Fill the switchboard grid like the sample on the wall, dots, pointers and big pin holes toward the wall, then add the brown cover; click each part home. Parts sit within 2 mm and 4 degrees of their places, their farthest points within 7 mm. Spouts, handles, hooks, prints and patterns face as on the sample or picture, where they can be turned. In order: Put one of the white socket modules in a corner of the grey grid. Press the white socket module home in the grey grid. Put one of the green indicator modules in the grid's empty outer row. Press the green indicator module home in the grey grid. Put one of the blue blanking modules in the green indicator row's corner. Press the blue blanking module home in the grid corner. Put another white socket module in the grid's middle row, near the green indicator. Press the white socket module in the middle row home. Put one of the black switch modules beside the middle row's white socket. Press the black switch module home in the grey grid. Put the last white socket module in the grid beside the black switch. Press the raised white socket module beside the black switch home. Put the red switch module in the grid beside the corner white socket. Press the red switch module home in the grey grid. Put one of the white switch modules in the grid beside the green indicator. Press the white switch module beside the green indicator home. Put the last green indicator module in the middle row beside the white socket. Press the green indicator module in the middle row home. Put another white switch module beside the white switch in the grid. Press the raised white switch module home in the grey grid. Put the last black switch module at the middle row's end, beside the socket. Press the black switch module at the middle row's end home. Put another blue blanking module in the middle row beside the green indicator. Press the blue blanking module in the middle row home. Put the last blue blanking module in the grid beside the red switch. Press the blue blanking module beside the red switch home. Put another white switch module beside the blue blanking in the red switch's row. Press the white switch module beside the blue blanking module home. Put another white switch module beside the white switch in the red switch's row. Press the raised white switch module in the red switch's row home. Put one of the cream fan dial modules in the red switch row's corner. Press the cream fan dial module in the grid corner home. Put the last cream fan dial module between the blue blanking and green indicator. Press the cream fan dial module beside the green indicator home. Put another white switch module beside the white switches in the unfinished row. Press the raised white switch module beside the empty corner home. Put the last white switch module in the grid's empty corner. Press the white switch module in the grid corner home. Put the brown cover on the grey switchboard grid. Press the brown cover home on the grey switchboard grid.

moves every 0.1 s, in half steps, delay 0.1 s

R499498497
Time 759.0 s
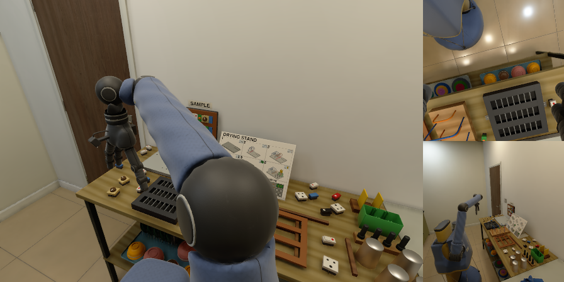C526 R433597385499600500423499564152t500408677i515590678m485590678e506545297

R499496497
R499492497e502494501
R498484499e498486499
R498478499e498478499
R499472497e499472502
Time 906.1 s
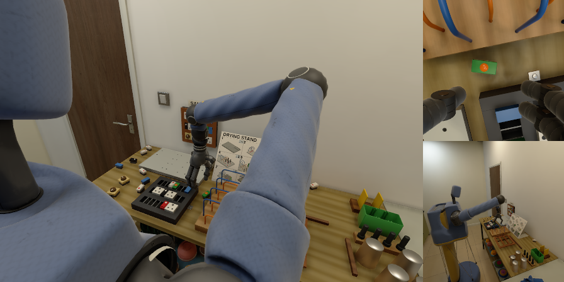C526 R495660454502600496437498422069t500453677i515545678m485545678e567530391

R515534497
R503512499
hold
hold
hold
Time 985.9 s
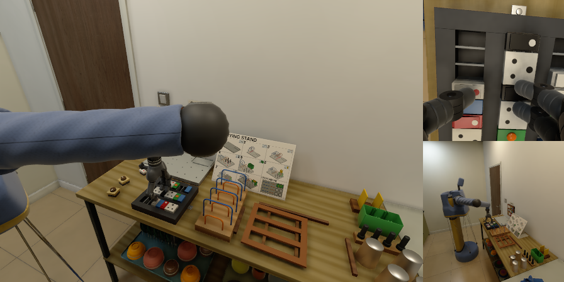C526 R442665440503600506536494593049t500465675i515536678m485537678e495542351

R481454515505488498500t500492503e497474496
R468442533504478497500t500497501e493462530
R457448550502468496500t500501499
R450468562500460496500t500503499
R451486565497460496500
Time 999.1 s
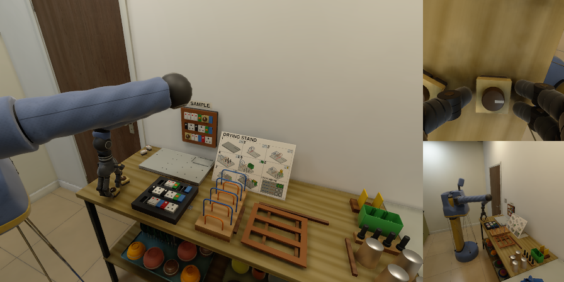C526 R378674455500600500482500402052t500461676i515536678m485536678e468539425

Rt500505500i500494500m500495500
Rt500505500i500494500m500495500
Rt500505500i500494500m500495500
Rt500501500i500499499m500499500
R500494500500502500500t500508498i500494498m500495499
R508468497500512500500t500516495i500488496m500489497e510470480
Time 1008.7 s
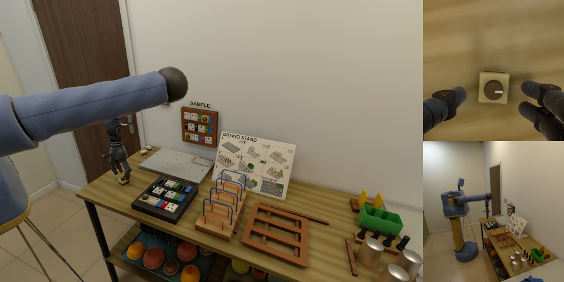C526 R382668479500600500421500562066t500455677i515544678m485544678e464535429

R496526500t500505500i500495500m500495500
R496518498t500505500i500495500m500495500
R498510499t500505500i500495500m500495500
Rt500505500i500494500m500494500
Rt500505500i500494500m500494500
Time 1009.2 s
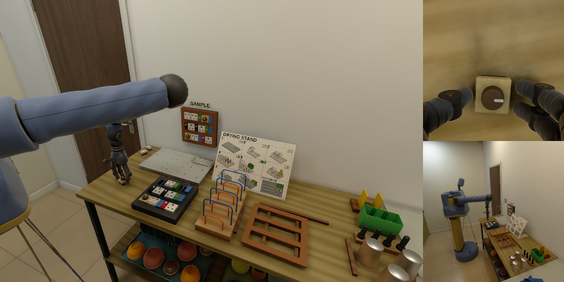C526 R382674480500600500421500562051t500462677i515537678m485536678e464541430

Rt500505500i500494500m500494500
Rt500505500i500494500m500494500
Rt500501500i500494500m500499500
Rt500508498i500494498m500494498
R498492499500502500500t500516495i500489496m500489496
R508464497500506500500t500523492i500485495m500484495e511472483
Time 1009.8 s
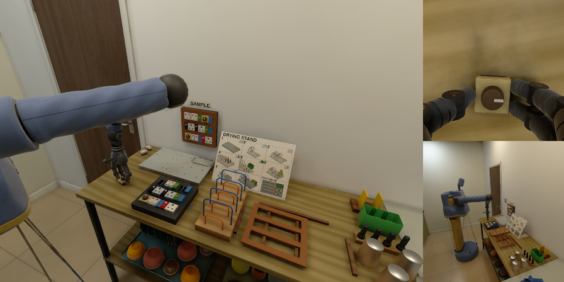C526 R382674480500600500421500562042t500466677i515530679m485531678e464541430

R523434494500512500500e520450465
R547428488501522498500i500485496e535450444
R567444483500532500500e547466425
R582458479500538500500
R589472480498540499500
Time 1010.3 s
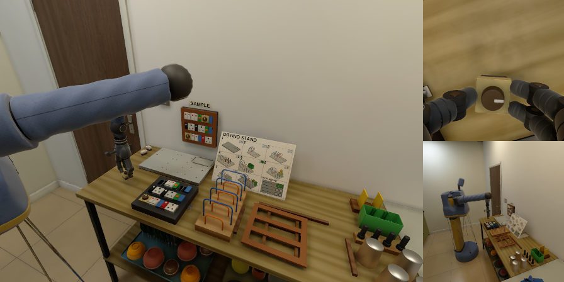C526 R391661477500600501432499573039t500468676i515530678m485530678e470531419

R590480478498540499500
R589482480498538499500e542494418
R590484478498538499500e536492422
R590484478499538497500e533494422
R590488478501540498500e532502420
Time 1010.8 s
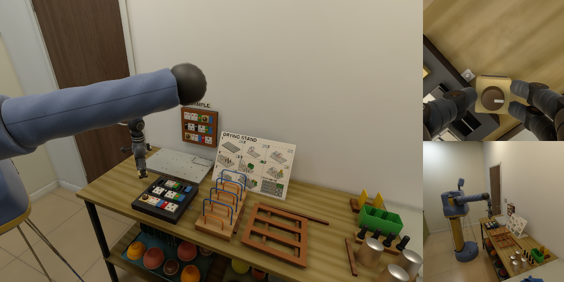C526 R415656472499600500461500592039t500468676i515530678m485530678e481528398

R591490479501540498500e528502422
R592492477498538499500
R592492477498538499500
R591494479499538497500
R590496478501540498500e516510438
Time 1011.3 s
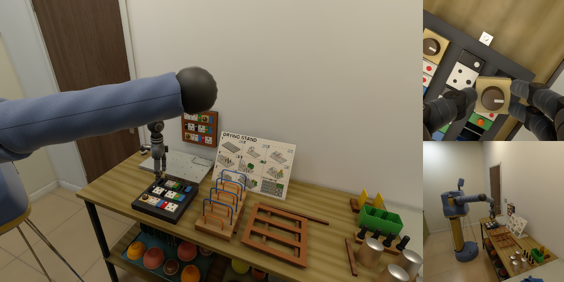C526 R440654466499600500496500600039t500468676i515530678m485530678e488529378

R590500478501540498500e514510442
R588504477501538498500e511514447
R570522482498534499500e509522464
R548534489498530499500
R522526496501518498500
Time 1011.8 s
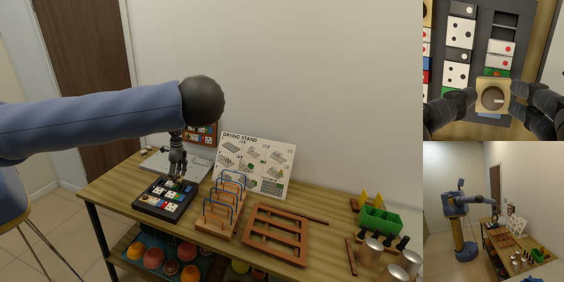C526 R463656460499600500530500595039t500468676i515530678m485530678e492531364

R505508498
R496496498501500498500
hold
hold
hold
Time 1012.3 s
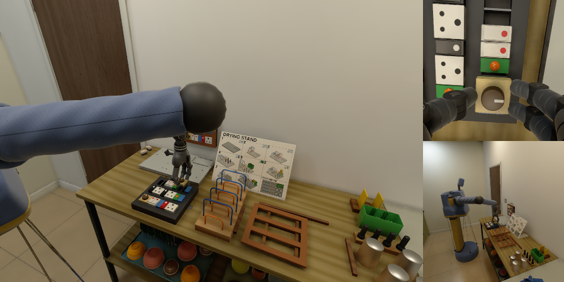C526 R466659459500600500538500593039t500468676i515530678m485530678e492534363

R500502500499500502500
R502506501498500504500
R502518501
R498528499499500502500
R496522498
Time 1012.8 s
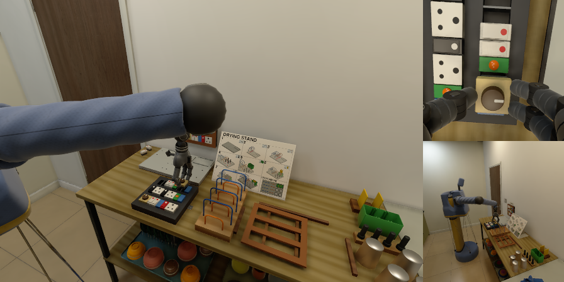C526 R467661460498600499538501593039t500468676i515530678m485530678e493535363

hold
hold
hold
hold
hold
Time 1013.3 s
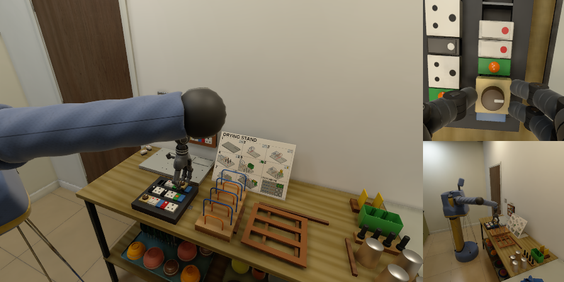C526 R467665460498600499538502593039t500468676i515530678m485530678e493537364

R498498499
R496500498
R496504498
R496512498
R497522501
R497528501e500516509
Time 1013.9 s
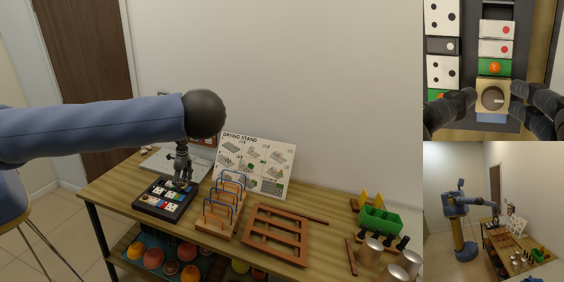C526 R467666459498600499538502593039t500468676i515530678m485530678e493538364

R496522498e501510503
R496512498
hold
hold
R496504498t500516495i500489497m500489497
R496498498t500506498i500496499m500496499
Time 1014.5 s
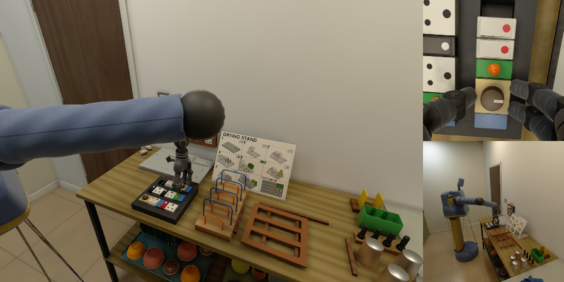C526 R467669460498600500537501593039t500467676i515529678m485529677e493539365

R496496498t500499500i500501500m500501500
R496488498t500498500i500502500m500502500
R496460500503500499500t500497500i500503500m500503500
R498432508506500496500t500497500i500503500m500503500
R512440538511500492500i500505500m500504500e498472495
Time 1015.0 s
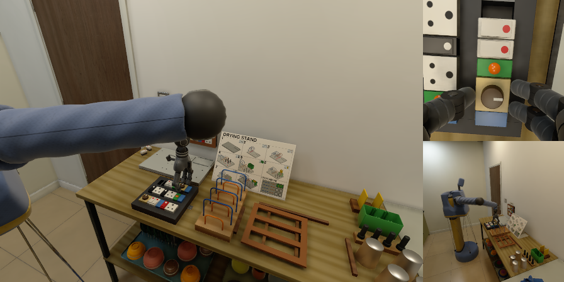C526 R467666460498600500538501593044t500465676i515531678m485531677e493538363

R521468565513500491500e494488524
R515496550510500494500m500503501
R503508517
R496514494
R495518493
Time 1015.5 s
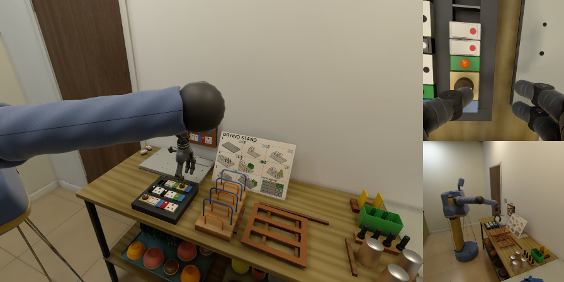C526 R470659469503600508537492592051t500463676i515536678m485536678e492535365

R495526493
R495532493
R496524495t500498501
Rt500496502
Rt500494503
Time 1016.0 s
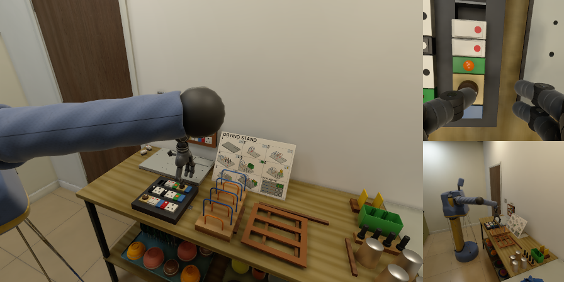C526 R470663467503600507537492592048t500466674i515536678m485536678e493537365

Rt500493503
R496514500t500492504i500501500m500501500
R487486509506498496500t500492504e500494496
R471456521506492496500t500491504e497474501
R451444547506484496500t500495501e490472533
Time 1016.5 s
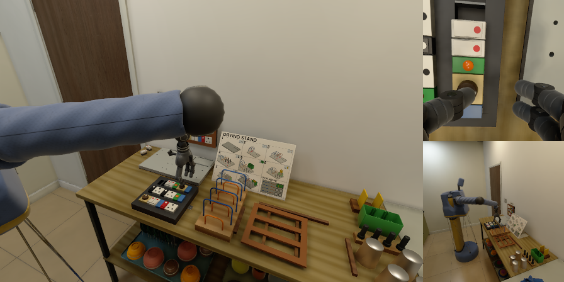C526 R469662468503600506537493593052t500462677i515537678m485537678e492536367

R436450568505476496500t500501499e483478563
R430466581503472495500t500504498e478482583
R428480584503470495500e472486589
R430488585502470496500e469490592
R431492586502470496500
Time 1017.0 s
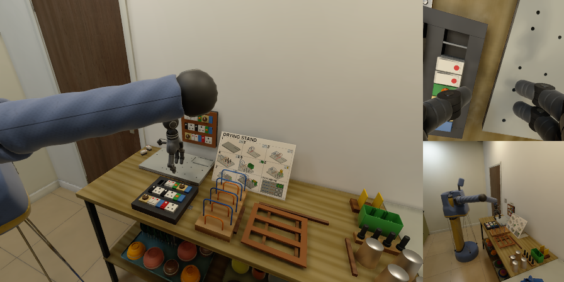C526 R454653485505599510517489598054t500461677i515537678m485537678e487529383

R431494586502472496500
R430496585503472495500e461504590
R428496584503470495500e452496594
R429498587503470495500e448496593
R431500586501472494500
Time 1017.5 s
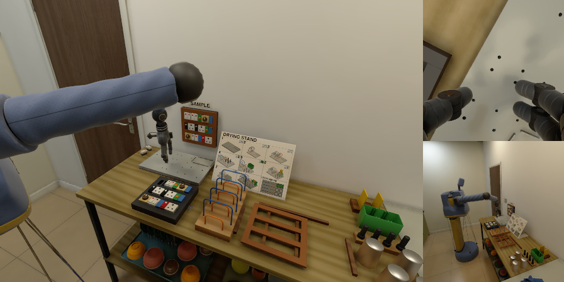C526 R437652508506599512490489599053t500461677i515537678m485537678e477528408

R430502585501472494500
R430504585503472495500e441508584
R430504585503470495500e439506581
R430506585503470495500e435508579
R430508585503472495500e431510577
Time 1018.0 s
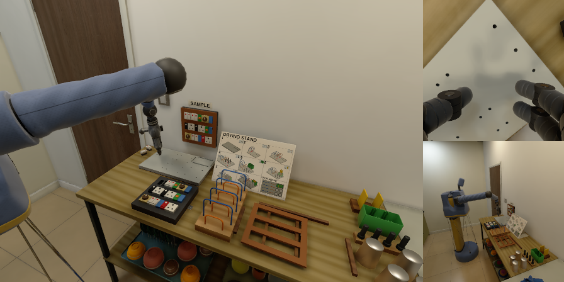C526 R419653531507599514464490593053t500461677i515537678m485537678e461528431

R430510585501472494500e424512578
R430508585502472492500e422512575
R430510585502470492500e418516573
R432512584504470493500e414518571
R432518584503472495500e412524567
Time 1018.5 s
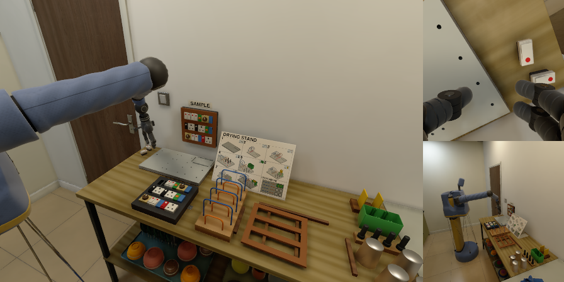C526 R402656554509598516441492580053t500461677i515537678m485537678e441529451

R437526580501474494500e409530564
R455536562501476494500
R474544543503480495500
R490530520504488497500
R498510504
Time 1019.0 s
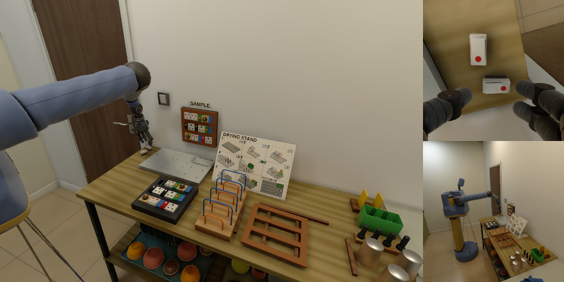C526 R389665572510598518424496565053t500461677i515537678m485537678e421536465

hold
hold
hold
hold
R501498498
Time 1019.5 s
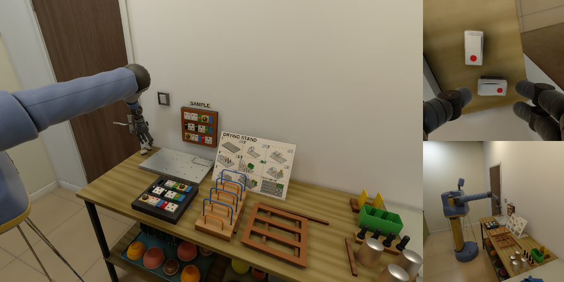C526 R388666573510598519422495563053t500461677i515537678m485537678e421537466

hold
hold
hold
R499514502
R502530505498500499500
R502536505
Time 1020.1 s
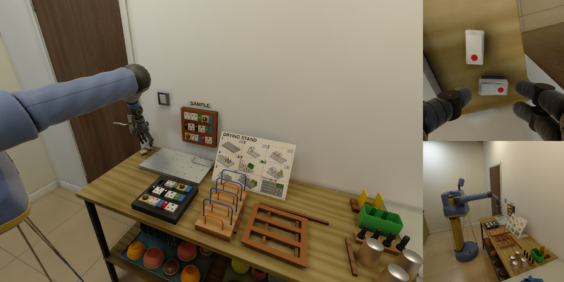C526 R389667573510598519423495563053t500461677i515537678m485537678e421538466

R500530504
R499516502
hold
hold
hold
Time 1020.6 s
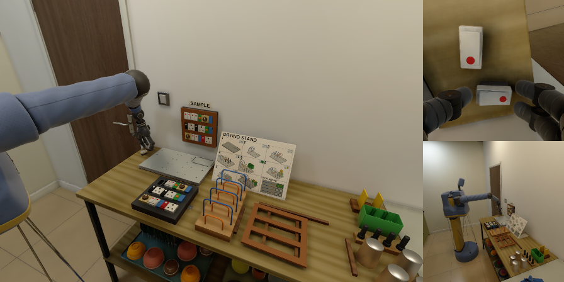C526 R390674574510598518423496563053t500461677i515537678m485537678e419543467

hold
hold
Rt500505500i500496500m500495500
R497500501
Rt500505500i500495500m500495500
R498500499t500505500i500496500m500495500
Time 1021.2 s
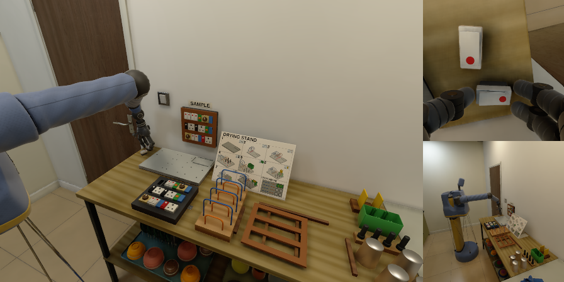C526 R390674574510598518423496563046t500465677i515534678m485533678e419543467

Rt500505500i500496500m500495500
Rt500501500i500496500m500495500
Rt500504499i500498500m500497499
Rt500512496i500492498m500491497
R500492496t500520494i500487497m500486496
R503462481500504500500t500521493i500485496m500485496e513476491
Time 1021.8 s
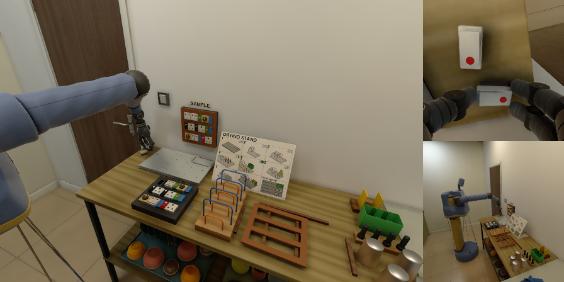C526 R390674574510598518423496563039t500469676i515531678m485530678e419543467

R510432463500510500500t500521493i500484495m500484495e531452480
R526426437499522502500m500483495e551448466
R537442414496530503500
R546460402496534503500
R549470399496536503500e576484444
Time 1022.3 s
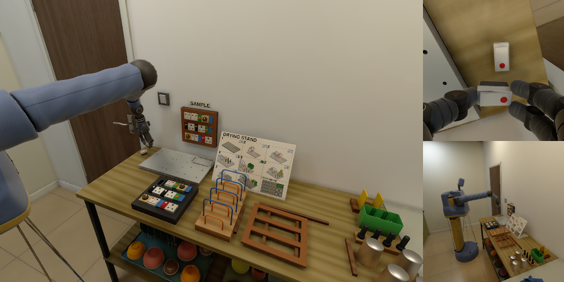C526 R395660559512598516434495575038t500470676i515530678m485530678e430532459

R552478398496536503500e572484442
R551478396495536502500e568488442
R549484395495536502500e567494440
R549486395496536500500e562496440
R550488398496536500500e562496435
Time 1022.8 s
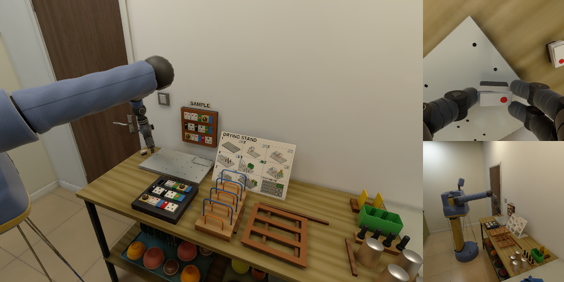C526 R409655533514598511461495592038t500470676i515530678m485530678e450527443

R550488398496536500500e558496435
R551490396496538498500e557496432
R549494395496538498500e555500432
R549496395496536498500e544480435
R551498396496536498500e534462437
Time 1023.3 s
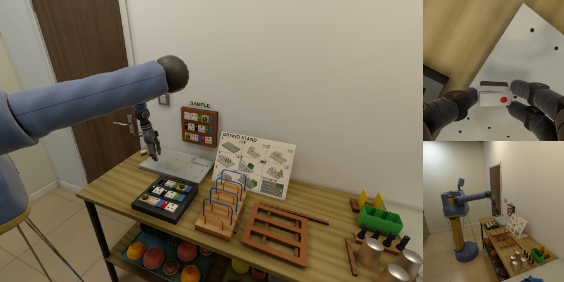C526 R423653506517598505492496600038t500470676i515530678m485530678e465525425

R548496397497536496500e536472433
R548498397499536497500e542492427
R550502398499536497500e547506421
R548510401497534496500e542512427
R537526422497530496500e530522450
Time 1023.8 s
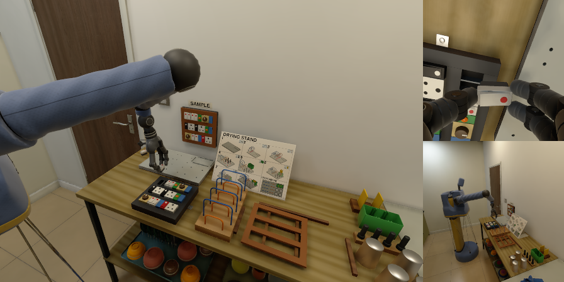C526 R436654479520598499524496597038t500470676i515530678m485530678e476520406

R524536449497524496500e516526477
R508526475499514497500e509522491
R499510493
hold
hold
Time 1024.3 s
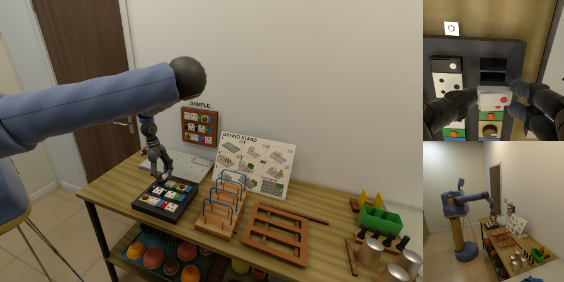C526 R441660470521598496537496593038t500470676i515530678m485530678e480524399

hold
hold
hold
R496496500
hold
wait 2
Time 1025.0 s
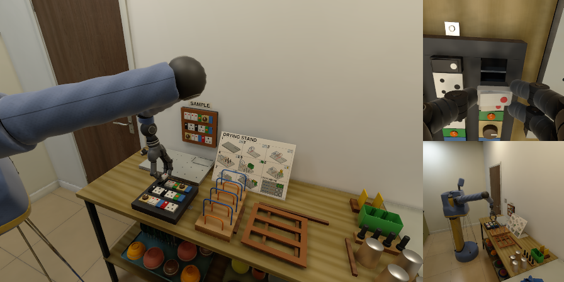C526 R441660469521598496537496593038t500470676i515530678m485530678e480524399

R496500500501500503500
R493502501503500504500
R494510499
R496518500
R496522500
R497518501
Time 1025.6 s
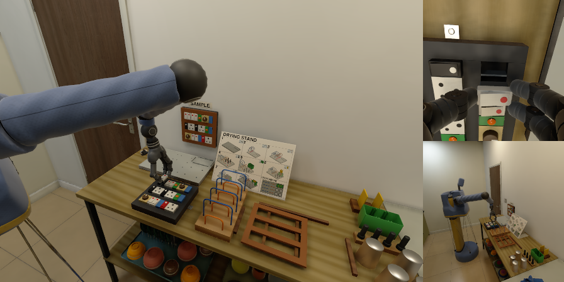C526 R440662469519598497537495593038t500470676i515530678m485530678e481526398

R497516501
R496516498501498503500
R499524497503498511500
R501532498505500516500
R501534498504500513500
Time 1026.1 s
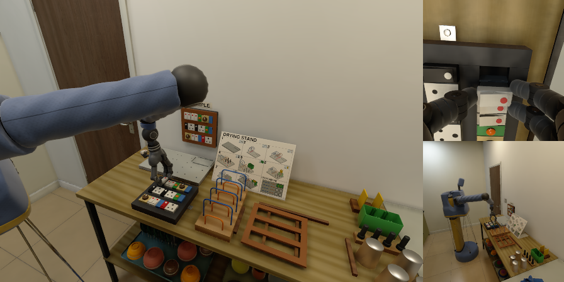C526 R441667470517599498537495593038t500470676i515530677m485530677e483530396

R497522501501500507500e505518491
R496500503500500500500
hold
R497500501
hold
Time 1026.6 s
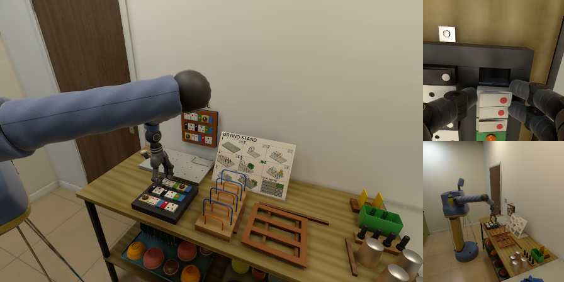C526 R441669469513599499537496593038t500470676i515530677m485530677e484532394

hold
R498498499
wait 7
Rt500516495i500488497m500487497
Rt500506498i500495499m500495499
Rt500499500i500501500m500501500
Rt500498500i500502500m500502500
Rt500497500i500503500m500503500
Rt500497500i500504500m500504500
Rt500497500
Rt500497500i500504500m500502500
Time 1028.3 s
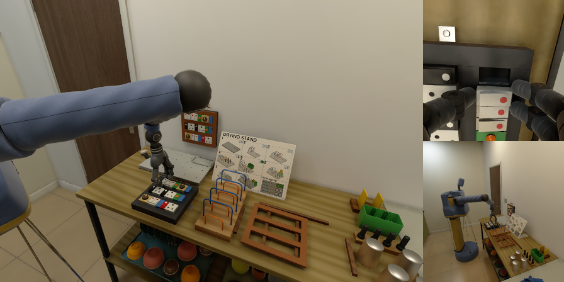C526 R441668469513599499537496593044t500466676i515533677m485533678e484532393

hold
Rt500498500
R497492501
R497468501504500502500
R501442507506500505500i500499500
R513446536511500510500i500500501m500501500
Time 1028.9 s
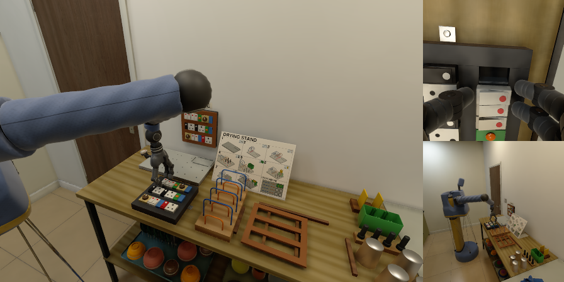C526 R441666470512599500537495593050t500463676i515536677m485535678e485531391

R524472568513500514500t500499501e511506474
R519498555510500512500e508514484
R505508521506500505500
R495516497
R494518495
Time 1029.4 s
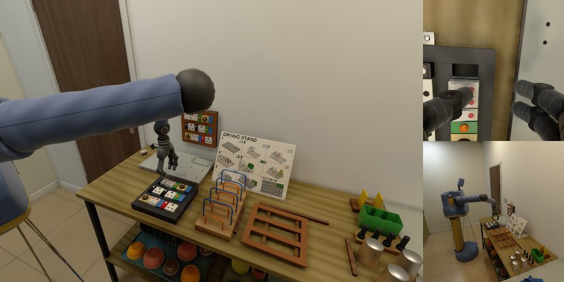C526 R445661479504600508538492592051t500462677i515536678m485536678e487531386

R495528493
R496534491
R496528494
R499522497t500496502
Rt500494503
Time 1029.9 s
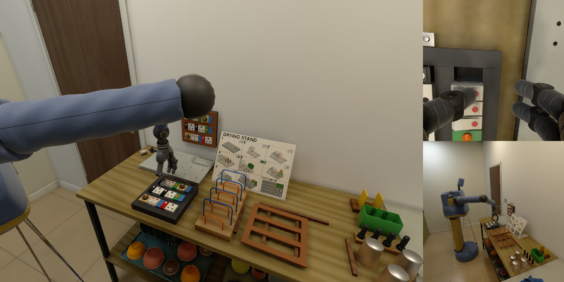C526 R444665478503600507538492592047t500466675i515536678m485536678e487534386

Rt500493503
R498516499t500489503i500503499m500504500
R490490506505500498500t500482503i500509500m500509501e500492496
R477458518t500480503
R458442543503504499500t500482501m500506500
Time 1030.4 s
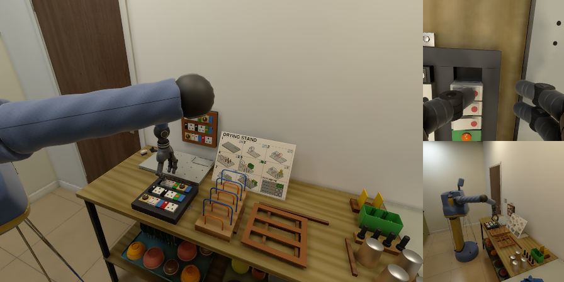C526 R444664479503600506538493592055t500461676i515539678m485539678e486533387

R440444568500508500500t500499499e469474570
R432466584497510501500t500506499e459486594
R431480591497510501500e455498596
R433490592499510502500e455510594
R434494590500510500500e452512590
